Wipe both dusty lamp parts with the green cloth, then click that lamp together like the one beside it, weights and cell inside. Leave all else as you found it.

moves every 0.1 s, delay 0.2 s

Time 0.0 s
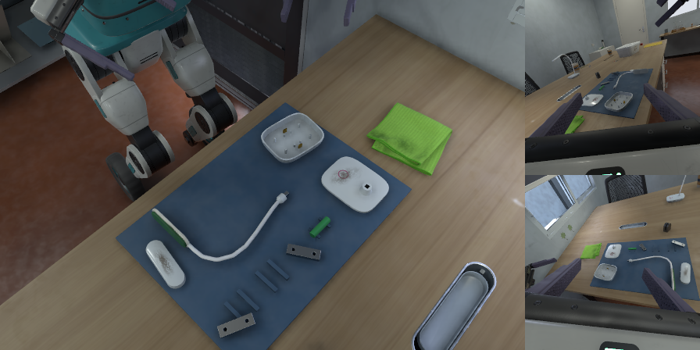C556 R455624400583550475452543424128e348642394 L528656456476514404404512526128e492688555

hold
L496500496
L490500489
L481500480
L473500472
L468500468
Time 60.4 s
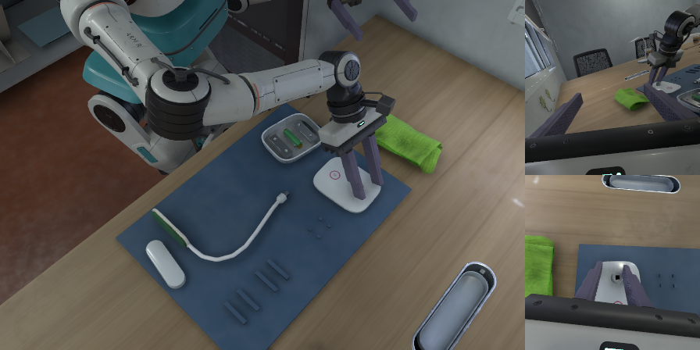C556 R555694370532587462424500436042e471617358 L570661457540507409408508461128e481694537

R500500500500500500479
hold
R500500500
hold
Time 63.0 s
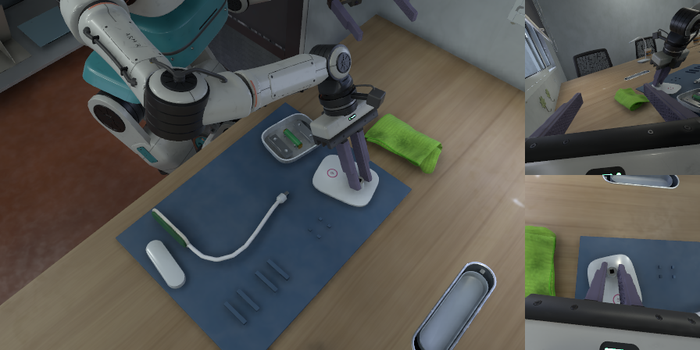C556 R551693374532586461424500435019e470617358 L570661457540507409408508461128e481694537

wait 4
R500491501500499500500e500492500
R498483502500497500500
R494480505500491500500
R488483509500484500500
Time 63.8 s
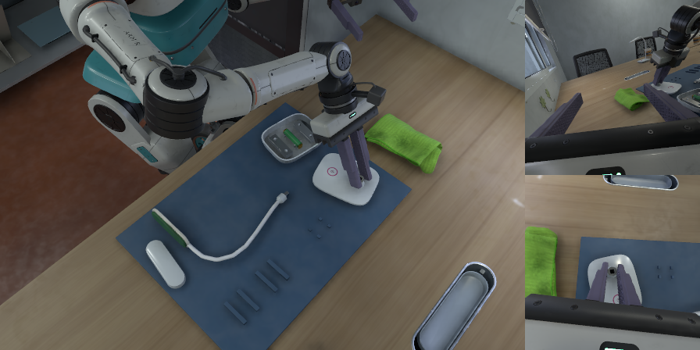C556 R551690374533586462425500434019e469614357 L570661457540507409408508461128e481693537

R482486515500476500500
R477492519500471500500
R475495520500469500500
R475496521501469501500
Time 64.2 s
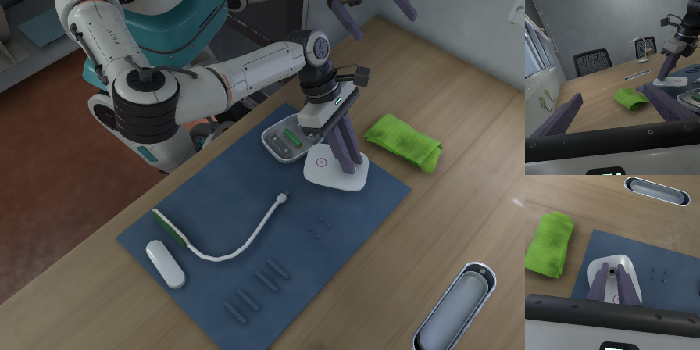C556 R544684380544586474451499413019e457611350 L570661457540507408408508461128e480693537

R473496522501469501500e461496487
R471495523500469500500e462497490
R473496523500470500500e467498493
R477498522500473501500
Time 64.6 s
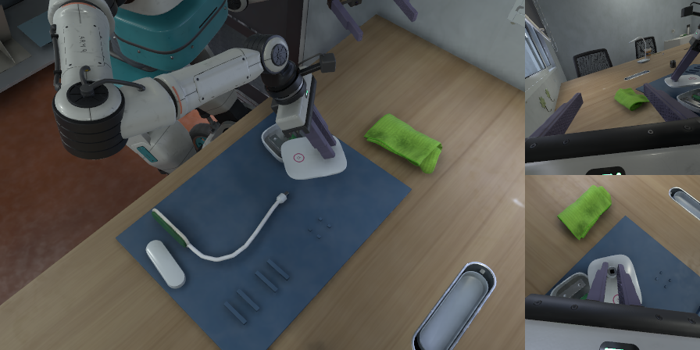C556 R532682390551586497496499400019e441610344 L570661457540507408408508461128e481693537

R485501520500481501500
R492502517500490500500
R497502510500496500500
hold
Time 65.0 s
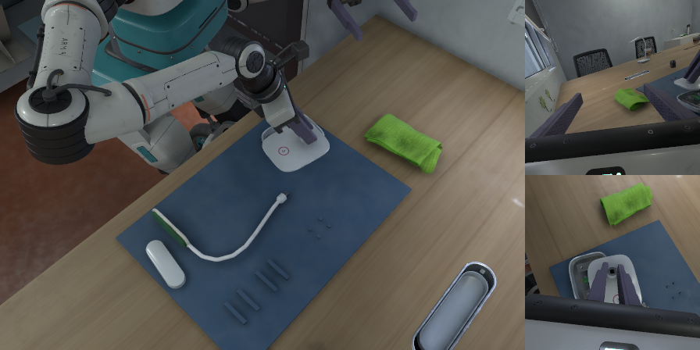C556 R524682398549586512524499403019e434610343 L570661457540507409408508461128e481693537

hold
R500500500
R500500501
R500501509500499500500
R500503517
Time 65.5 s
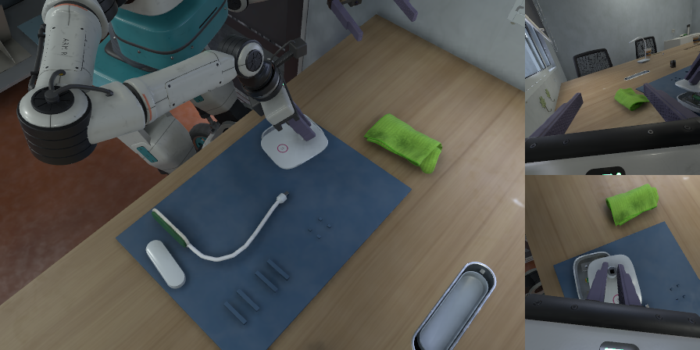C556 R524682399549586512525499403019e435610343 L570661457540507409408508461128e481693537

R500505523501499500500
R500507525501498501500
R500510518
R500513508
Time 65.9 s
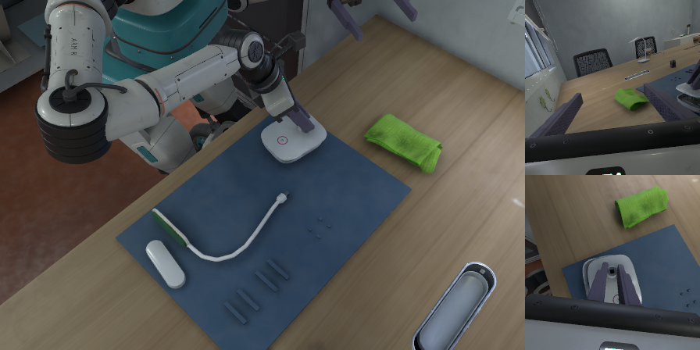C556 R524684408548586514528500404019e442611344 L570661457540508409408508461128e481693537

R500513502e504504501
R500511500e500503499
R500510500e500504499
R500511500e502504500
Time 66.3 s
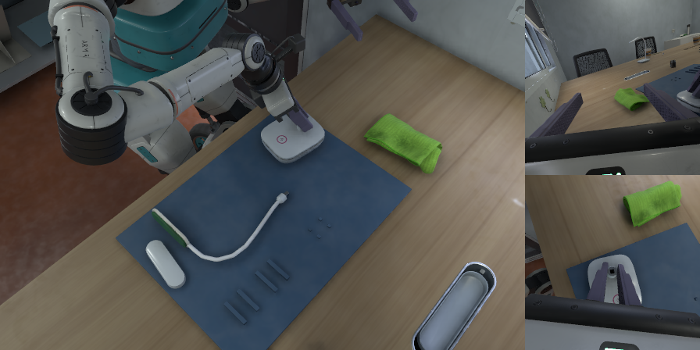C556 R524689411548586515528501404019e444614345 L570661457540507409408508461128e481694537

R499515500
R499518499
R499519499
hold
